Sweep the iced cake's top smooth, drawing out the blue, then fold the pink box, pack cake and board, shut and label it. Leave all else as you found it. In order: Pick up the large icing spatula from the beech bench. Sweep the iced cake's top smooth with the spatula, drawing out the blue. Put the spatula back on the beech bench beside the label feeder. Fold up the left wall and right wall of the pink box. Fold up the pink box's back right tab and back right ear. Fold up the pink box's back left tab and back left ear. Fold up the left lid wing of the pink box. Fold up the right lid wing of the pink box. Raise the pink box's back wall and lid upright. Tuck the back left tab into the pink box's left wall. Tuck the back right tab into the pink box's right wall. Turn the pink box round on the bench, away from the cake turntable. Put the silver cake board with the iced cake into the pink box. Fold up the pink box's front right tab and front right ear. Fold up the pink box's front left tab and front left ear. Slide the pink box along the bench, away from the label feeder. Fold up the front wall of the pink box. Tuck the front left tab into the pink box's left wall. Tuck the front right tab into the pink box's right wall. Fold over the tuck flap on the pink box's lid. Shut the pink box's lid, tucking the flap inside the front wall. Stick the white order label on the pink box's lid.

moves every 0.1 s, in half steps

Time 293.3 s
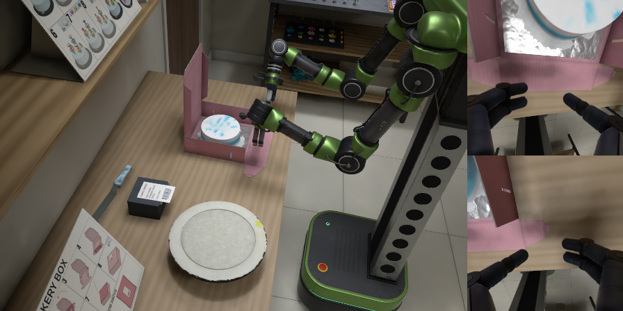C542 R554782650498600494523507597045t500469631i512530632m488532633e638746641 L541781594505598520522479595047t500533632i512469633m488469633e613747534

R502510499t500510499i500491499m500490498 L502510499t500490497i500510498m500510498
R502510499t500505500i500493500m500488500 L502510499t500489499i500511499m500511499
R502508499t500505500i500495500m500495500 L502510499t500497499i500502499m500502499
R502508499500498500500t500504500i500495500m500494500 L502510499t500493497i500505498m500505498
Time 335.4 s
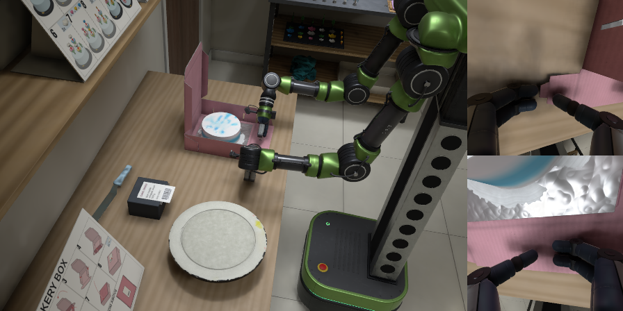C542 R545801615495598481522520595019t500481629i512518630m488518630e638747633 L534800564506596528521472594020t500519629i512482630m488482630e613748525

Ri500504505 L503504510478500504500
L502504508474500505500
L502504508472500505500
L502504508473500507500
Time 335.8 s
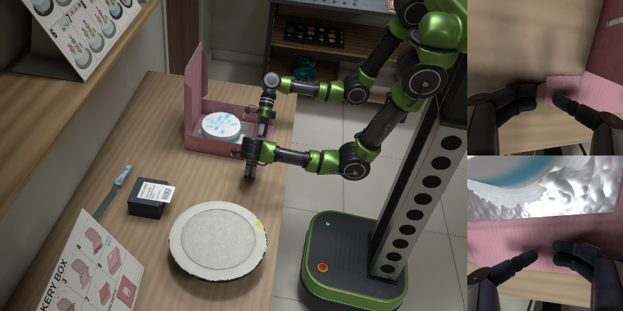C542 R545801615495598481522520595020t500481629i512518631m488518631e638747633 L534801565503599513521486597020t500519629i512481631m488482630e613748527

L502504508471500508500i500502500
L504504507471500508500
L503502505471500508500
L503504505473500507500
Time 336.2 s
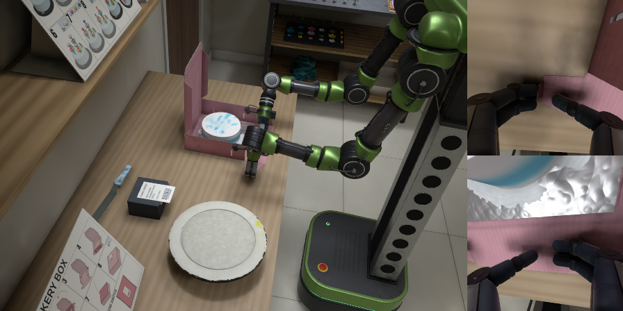C542 R545801615495598481522520595019t500481629i512518631m488518631e638747633 L534801565499600497522503598019t500518628i512482631m488482630e614748529

L502504506478500504500
L502504508482500503500t500502502
L504504507482500503500t500503503
L505502511485500504500t500504503
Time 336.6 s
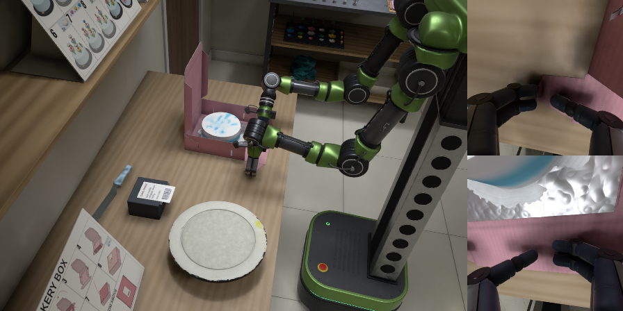C542 R545801615495598481522520595019t500481629i512518631m488518631e637747633 L534801566497599486521515597016t500515627i512482631m488482630e614748531

Rm500508504 L504502514486500504500t500506504
Ri500503504 L504502514t500507504
L504504514500500500500t500507504i500502500
L505506513506500498500t500508504
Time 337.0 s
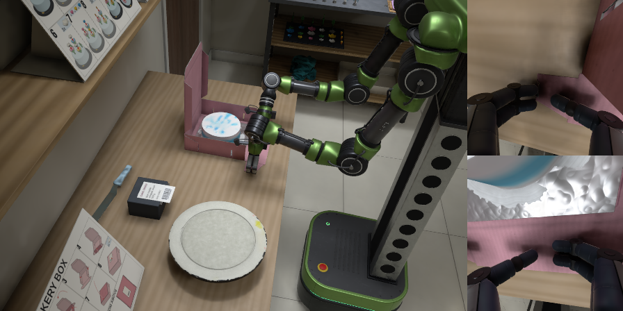C542 R545801615495598481522520595019t500481629i512518631m488518631e637747633 L534801568495598482521518596017t500516628i512482631m488482630e614748532

L504506509t500508504
Lt500509504i500502499
hold
hold
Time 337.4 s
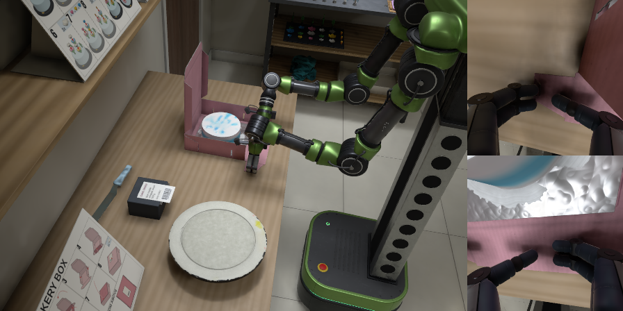C542 R545801615495598481522520595020t500481629i512518631m488518631e637747633 L535801569496599484521516596018t500518628i512482631m488482630e614748532

L503508505510500497500t500509505
L502510508519500495500i500501499
L504512509525500493500
L504512507525500493500t500509504
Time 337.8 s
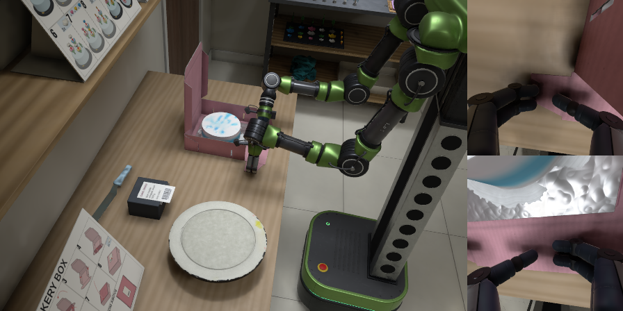C542 R545801615495598481522520595020t500481629i512518631m488518631e637747633 L535801570498600494521506598019t500518629i512483630m488482630e614748531

L503512505517500495500
Lt500509504
hold
Li500499500
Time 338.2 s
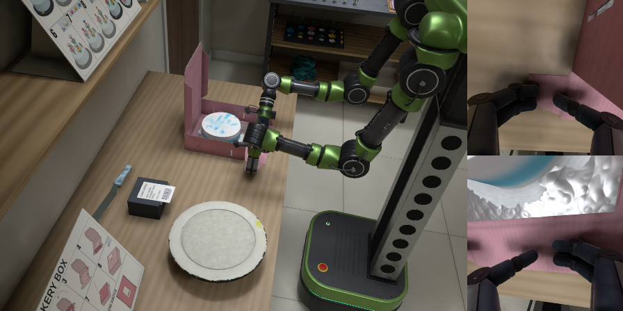C542 R545801615495598481522520595020t500481629i512518631m488518631e637747633 L535801571499600500521500598020t500519629i512483630m488482630e615748530

hold
Li500499501
hold
hold
